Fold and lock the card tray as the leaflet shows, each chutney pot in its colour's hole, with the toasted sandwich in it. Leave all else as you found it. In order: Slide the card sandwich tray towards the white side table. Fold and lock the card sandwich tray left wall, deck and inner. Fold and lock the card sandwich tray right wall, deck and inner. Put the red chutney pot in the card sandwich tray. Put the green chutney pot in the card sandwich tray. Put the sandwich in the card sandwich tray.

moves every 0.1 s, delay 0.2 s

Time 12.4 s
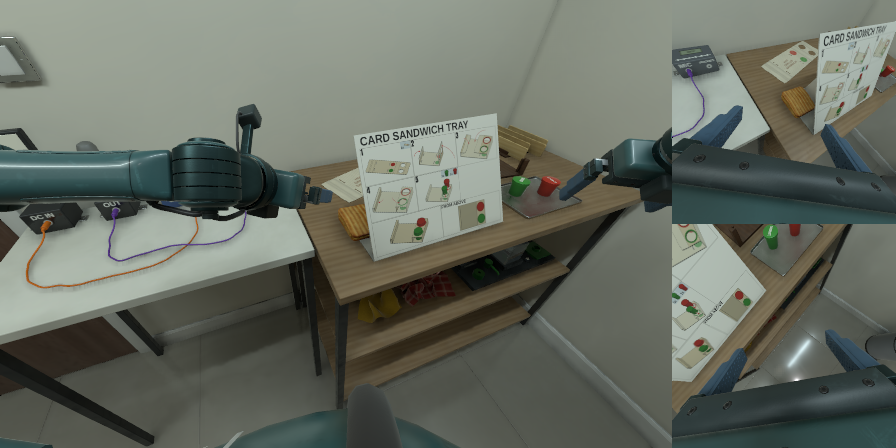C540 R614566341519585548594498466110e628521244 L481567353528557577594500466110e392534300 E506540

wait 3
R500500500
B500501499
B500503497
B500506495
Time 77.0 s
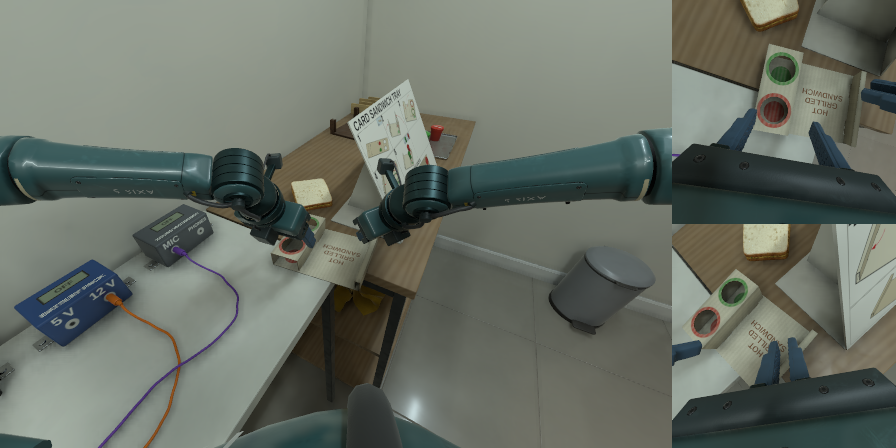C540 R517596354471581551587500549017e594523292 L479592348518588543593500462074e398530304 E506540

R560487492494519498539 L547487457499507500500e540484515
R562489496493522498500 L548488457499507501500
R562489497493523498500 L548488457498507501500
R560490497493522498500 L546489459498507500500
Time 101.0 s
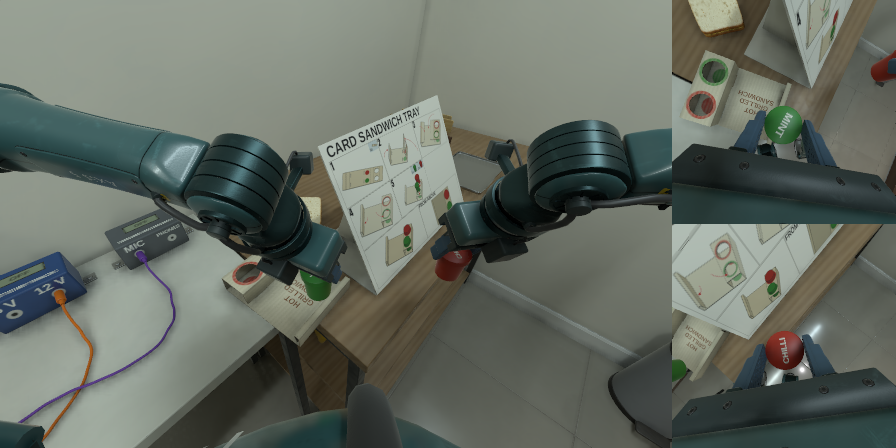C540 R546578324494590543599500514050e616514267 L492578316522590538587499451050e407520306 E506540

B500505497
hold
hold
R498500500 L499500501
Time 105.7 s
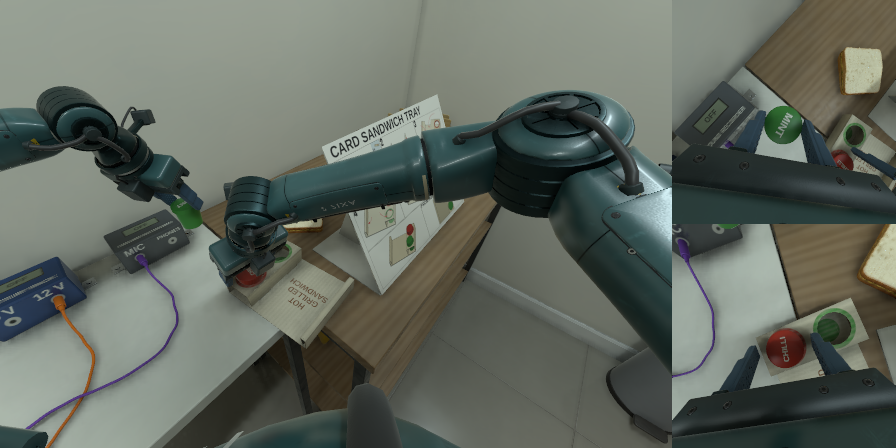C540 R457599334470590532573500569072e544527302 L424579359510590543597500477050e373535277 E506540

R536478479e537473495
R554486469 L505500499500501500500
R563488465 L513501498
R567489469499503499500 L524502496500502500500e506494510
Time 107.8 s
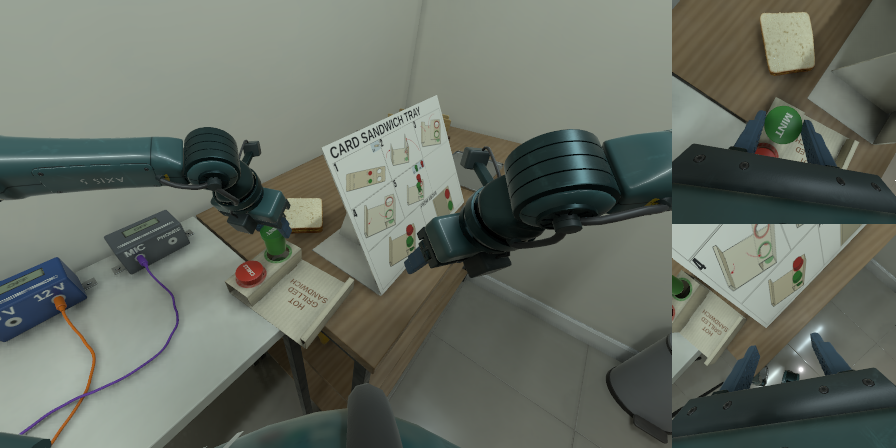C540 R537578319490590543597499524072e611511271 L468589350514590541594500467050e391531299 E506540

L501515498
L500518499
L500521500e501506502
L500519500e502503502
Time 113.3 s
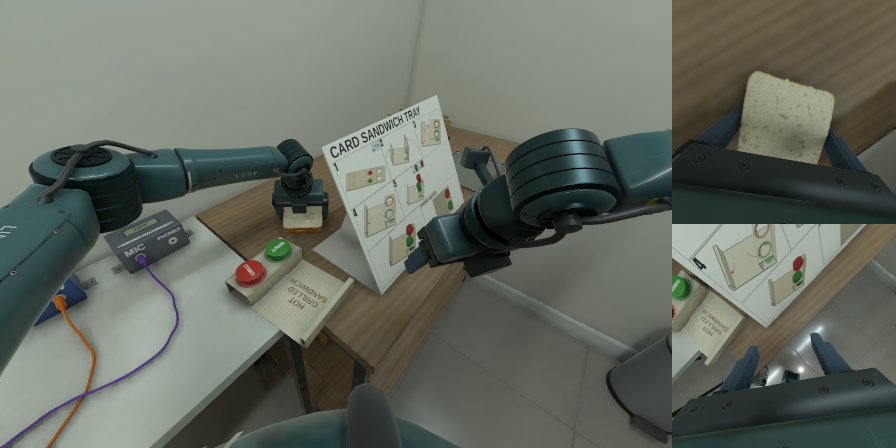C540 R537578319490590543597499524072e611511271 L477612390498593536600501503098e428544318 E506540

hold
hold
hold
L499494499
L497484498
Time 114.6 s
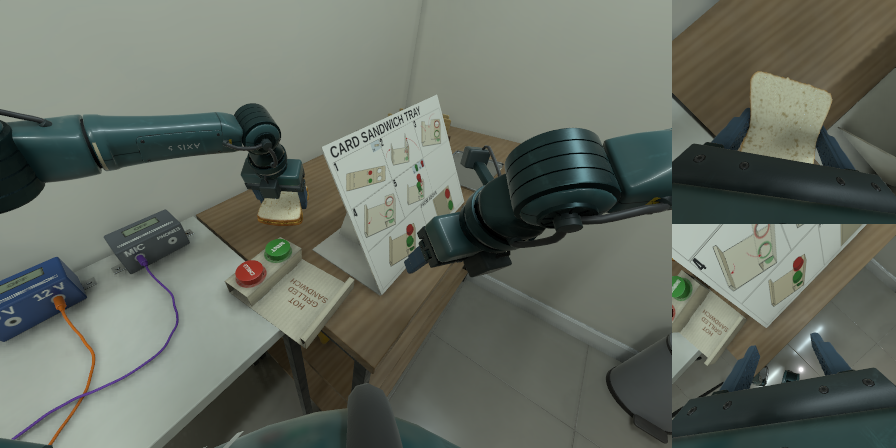C540 R537578319490590543597499524072e611511271 L469592376504593536599500489081e409532311 E506540

L507501442499519500500e476501481
L525500445499517500500e494498494
L536500449499515500500
L537502453499513500500
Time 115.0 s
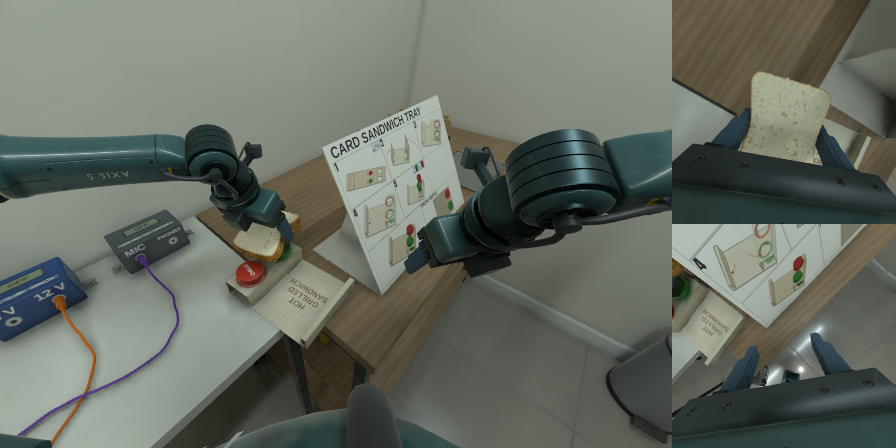C540 R537578319490590542597499524072e611511271 L467592349515593533590500457081e392532300 E506540

L533506463499509500500
L527510475500505500500
L517515487
L507518495
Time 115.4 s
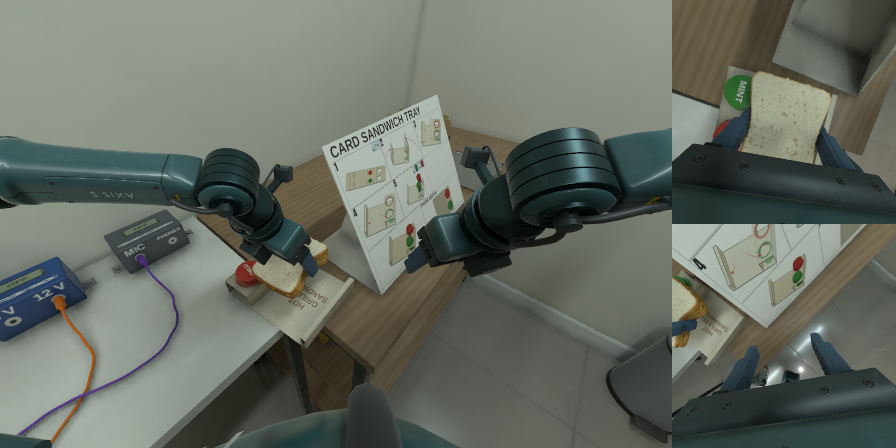C540 R537578319490590543597499524072e611511271 L480593332520593530583501444081e396531303 E506540

L501520499
L499521500e502508502
L500521500
L500519500
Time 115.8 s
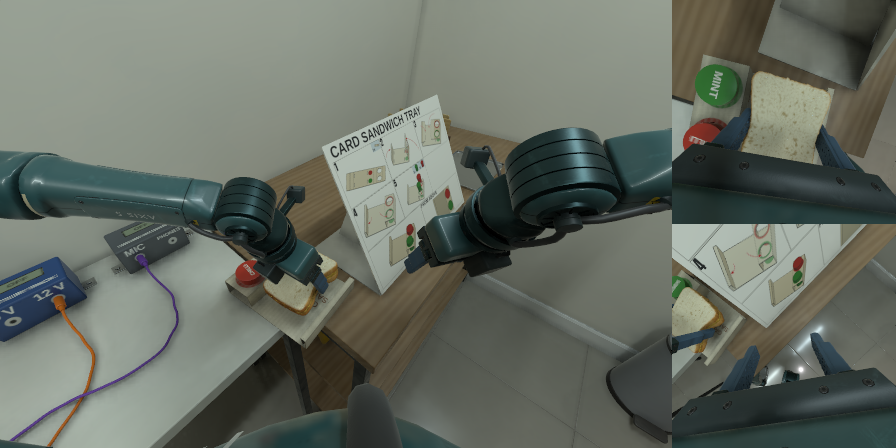C540 R537578319490590543597499524072e611511271 L483601329520593530582501443081e399534306 E506540

L500516500
L500511500500501500500
L500507500
L500504500
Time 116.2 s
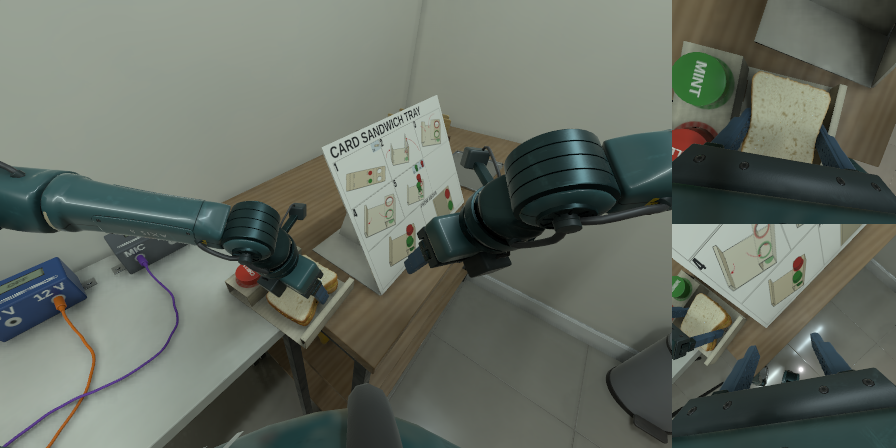C540 R537578319490590543597499524072e611511271 L483608330520593530582501443081e400538307 E506540

L500502500
hold
hold
L500501500500500500513
hold
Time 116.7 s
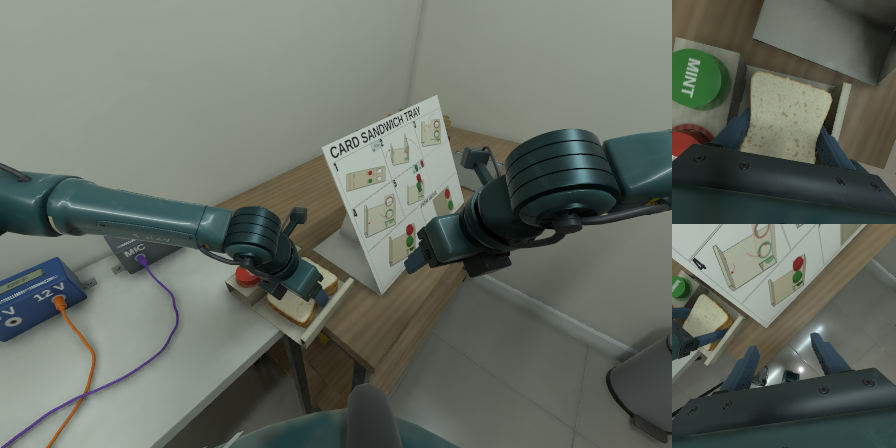C540 R537578319490590543597499524072e611511271 L483610330520593530582501442081e400539307 E506540

L500500500
hold
L500499500
L500497500
L499494500
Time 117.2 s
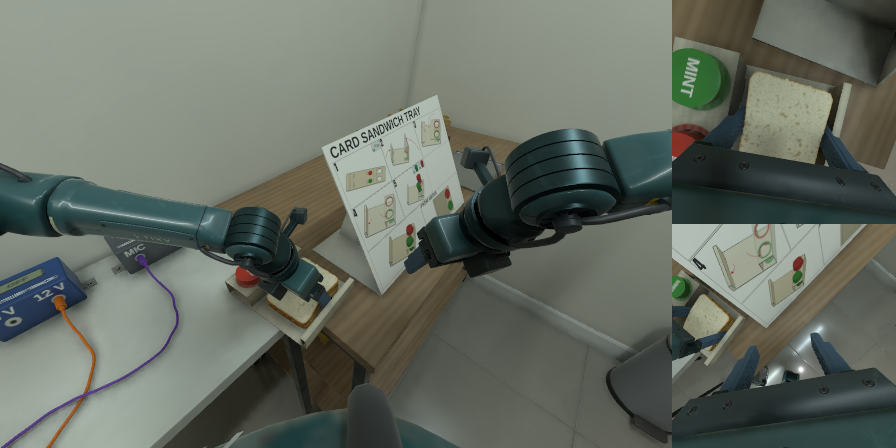C540 R537578319490590543597499524072e611511271 L483610330520593530582501442094e400540307 E506540

L499493500
L499493500500500500506
L499495501
L499496501
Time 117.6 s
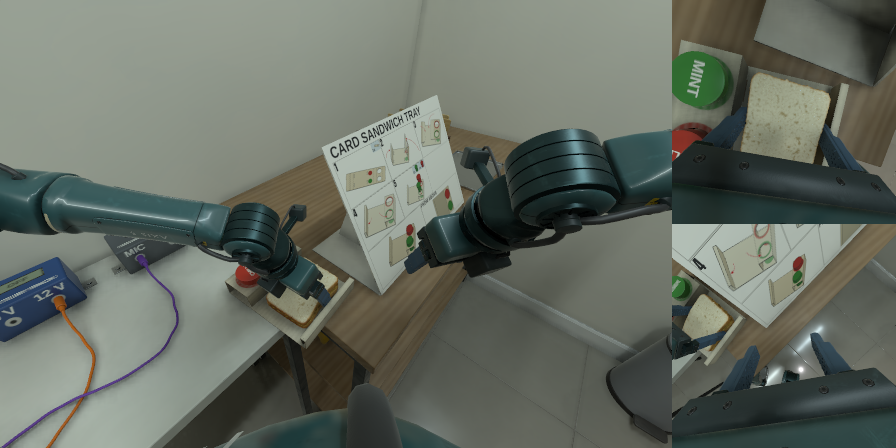C540 R537578319490590543597499524072e611511271 L483608330520593530582501442094e400539307 E506540

L499495501
L500494500
L500493500
L500492500
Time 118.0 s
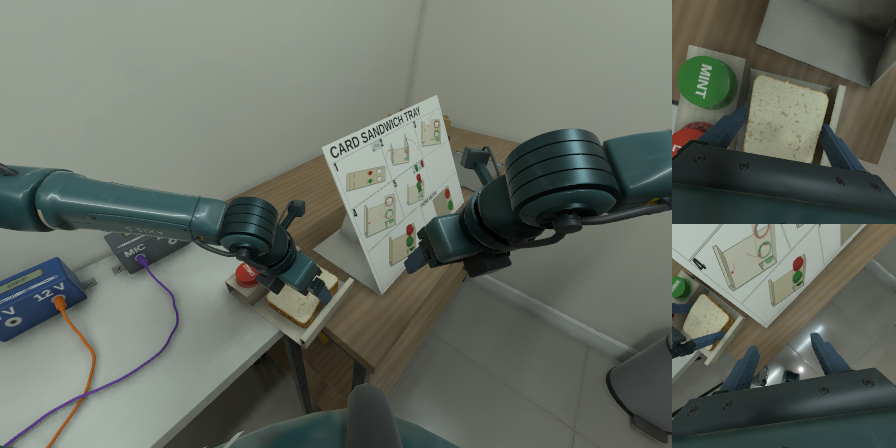C540 R537578319490590543597499524072e611511271 L483607330520593530582501442100e399538306 E506540

L500489500
L500487500500500500510
L499484499e497488497
L497481496
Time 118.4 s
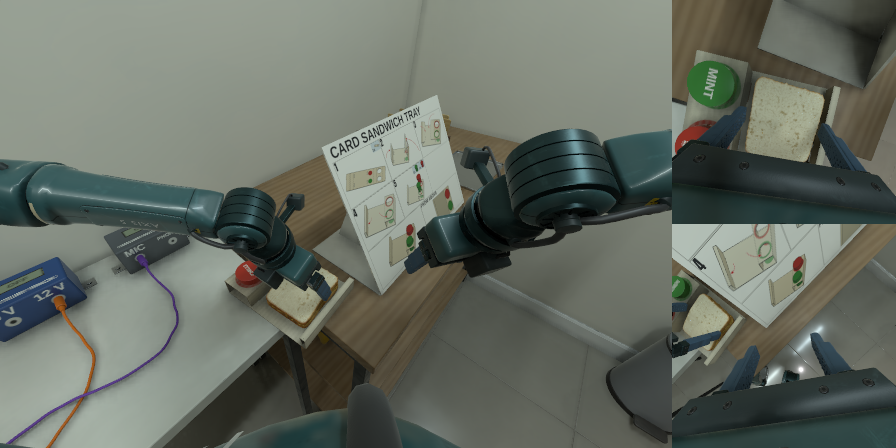C540 R537578319490590543597499524072e611511271 L483603330520593530582501442100e399536306 E506540

L494474491
L490467487
L482462485
L473460485
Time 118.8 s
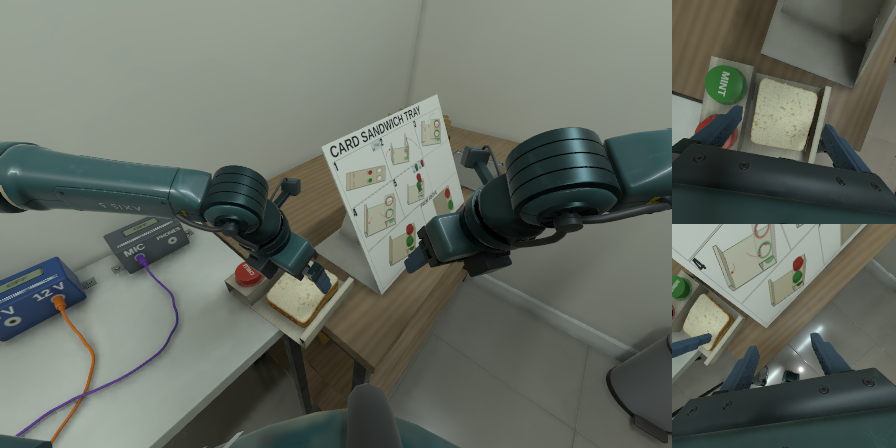C540 R537578319490590543597499524072e611510271 L482596329520593530582501442110e397531304 E506540

L465461488
L462465492
L465473497
L472482501
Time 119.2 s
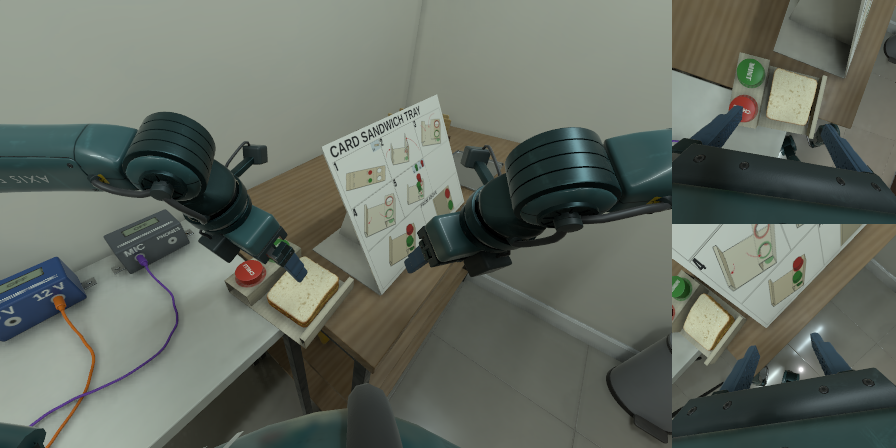C540 R537578319490590543597499524072e611511271 L471578322521593530582500442110e386526293 E506540

L483491503e491500486
hold
hold
hold
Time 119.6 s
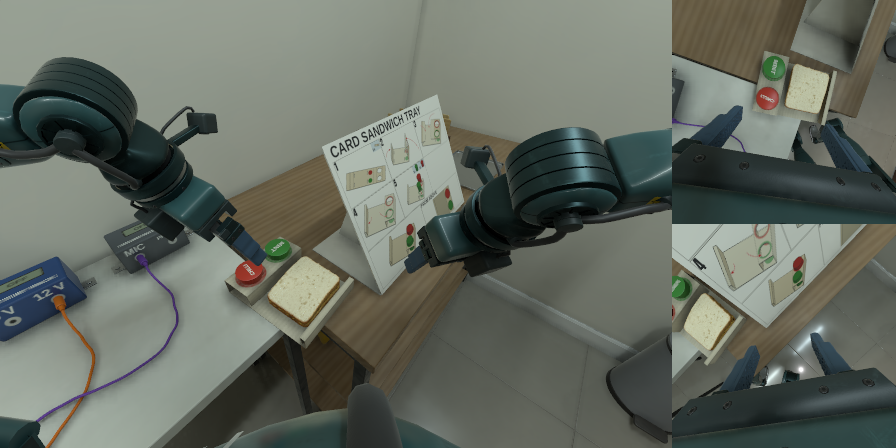C540 R537578319490590543597499524072e611511271 L460569322521593529582500442110e378527283 E506540

hold
hold
hold
hold
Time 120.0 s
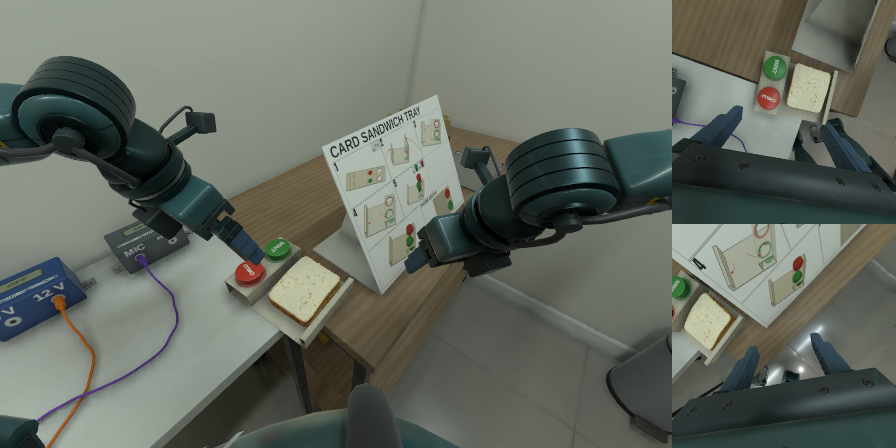C540 R537578319490590543597499524072e611511271 L459570322521593529582500442110e378527283 E506540

hold
hold
hold
hold
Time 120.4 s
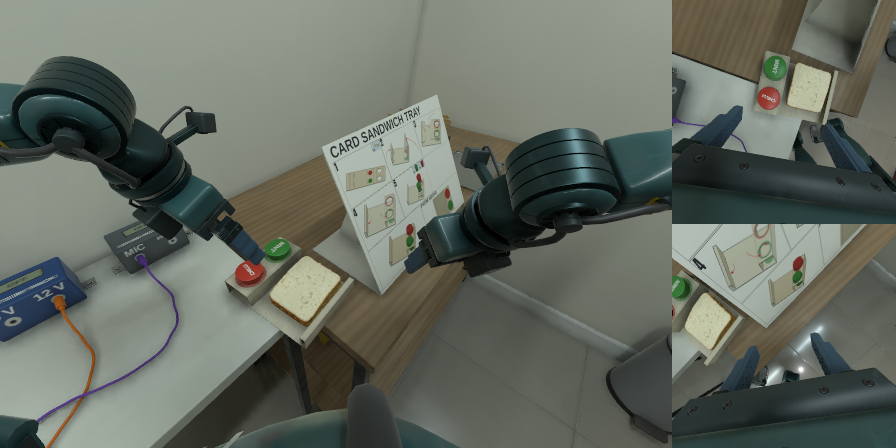C540 R537578319490590543597499524072e611511271 L459570322521593529582500442110e378527283 E506540

hold
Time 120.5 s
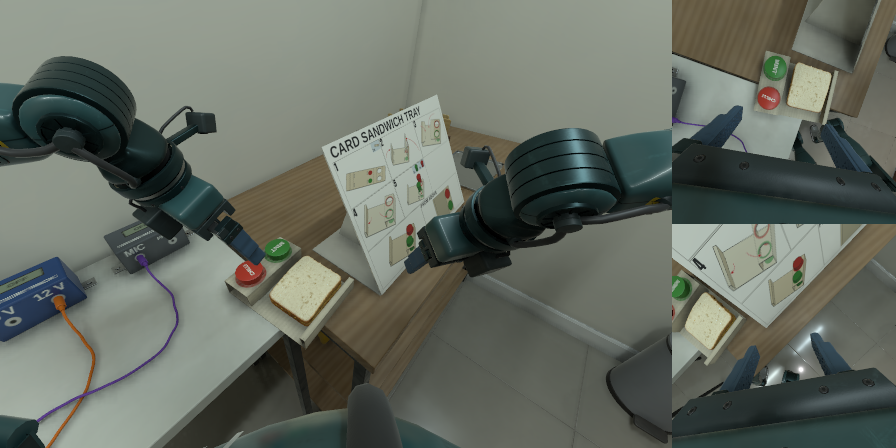C540 R537578319490590543597499524072e611511271 L459570322521593529582500442110e378527283 E506540

hold
hold
hold
hold
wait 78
done
